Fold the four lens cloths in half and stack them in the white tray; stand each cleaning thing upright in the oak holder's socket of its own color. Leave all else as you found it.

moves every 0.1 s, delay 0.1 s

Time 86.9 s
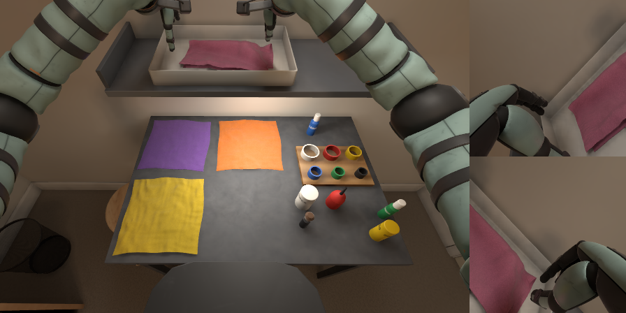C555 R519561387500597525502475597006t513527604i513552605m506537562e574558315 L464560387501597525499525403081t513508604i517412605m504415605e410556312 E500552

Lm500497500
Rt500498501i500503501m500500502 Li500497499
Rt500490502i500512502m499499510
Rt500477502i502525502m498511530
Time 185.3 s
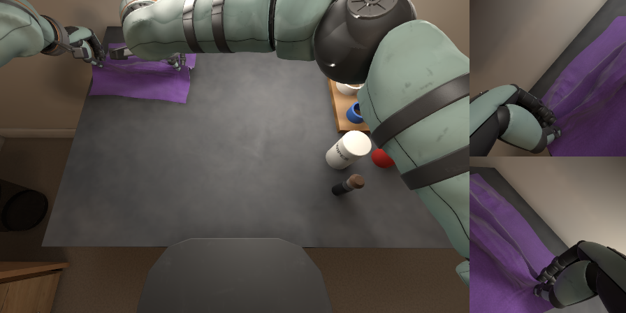C569 R465601352500600501504499600000t513534604i518544605m503543604e533540304 L417601354499600500496500400000t514465602i518455604m504453605e375556269 E500552

R502480479499499500500 L501480479
R502479479 L502480479499500499500
R502480480t503528485 L502479480
R502479480m499492495e504483499 L501479480500499500500
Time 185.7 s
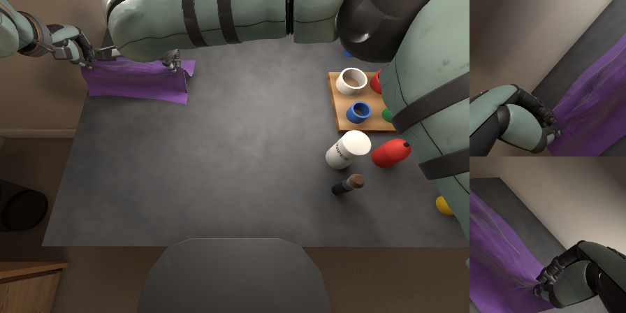C569 R465593344500600500503500600000t513534604i518544605m505542605e536533305 L417593346500600500496500400000t514465602i518455604m504453605e371548263 E500552

R503479480500499500500e504482499 L502479479
R503480480 L503479479
R504481480i498480490 L503481478499499500500
R504482480499499500500 L504482478
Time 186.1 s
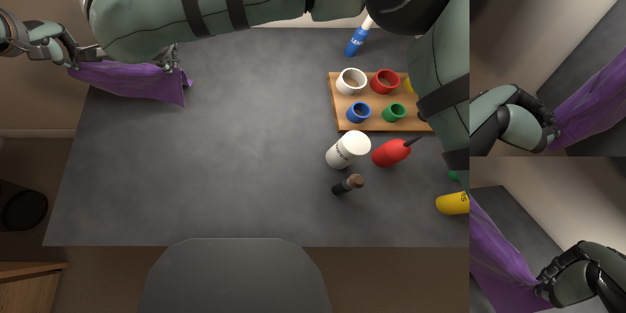C569 R466584335500600500502500600000t513534604i518544605m502542604e539524304 L418584336500600500498500400000t514465602i518455604m504453605e369539257 E500552

R504482480 L505482478500499500500
R505482479500499500500m502492496 L505482477500499500500
R507483478 L505482477
R507485477 L506484477500500500500
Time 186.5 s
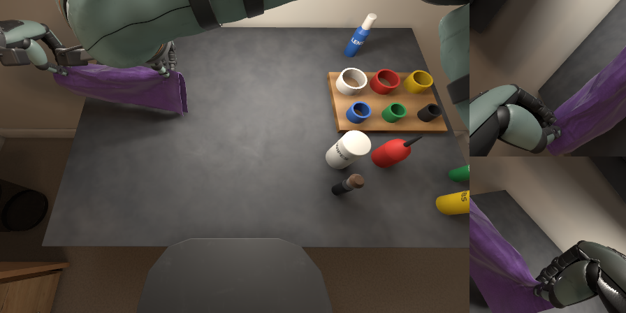C569 R468578327500600500501500600000t513534604i518543605m503541604e542517303 L420578328500600501498501400000t514465602i518455604m504453605e368529250 E500552

R506486480501500500500t503529485 L506486479
R505488483 L506488483501500500500
R505492487 L505492487
R504494491i498479489 L503494491
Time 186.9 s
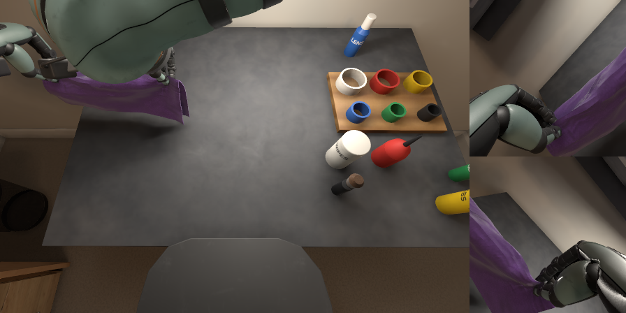C569 R470573320499600501501499600000t513534604i518544605m503542604e543511301 L422573320500600502499502400000t514465602i518455604m504453605e369521244 E500552

hold
R501498498m501491495
hold
R501498499501500500500
